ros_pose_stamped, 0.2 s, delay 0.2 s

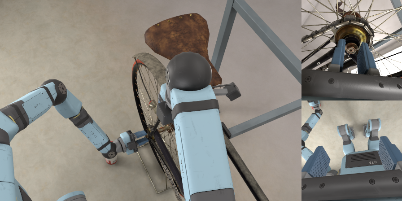R 511 23 1146, 0 0 -100, 0 -100 0, 94. L 608 400 373, 100 0 0, 0 61 79, 26. Camera 299 -262 1751, 25 50 -83, 91 -42 3
right_pose: {position: {x: 0.5110, y: 0.0226, z: 1.1460}, orientation: {x: -1.000, y: 0.000, z: 0.000, w: 0.000}}
right_gripper: {position: 0.0940}
left_pose: {position: {x: 0.6076, y: 0.4001, z: 0.3729}, orientation: {x: 0.313, y: 0.634, z: 0.314, w: 0.633}}
left_gripper: {position: 0.0257}

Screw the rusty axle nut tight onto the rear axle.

right_pose: {position: {x: 0.5107, y: 0.0228, z: 1.1466}, orientation: {x: -1.000, y: 0.000, z: 0.000, w: 0.000}}
left_pose: {position: {x: 0.6077, y: 0.3998, z: 0.3722}, orientation: {x: 0.023, y: 0.706, z: 0.025, w: 0.707}}
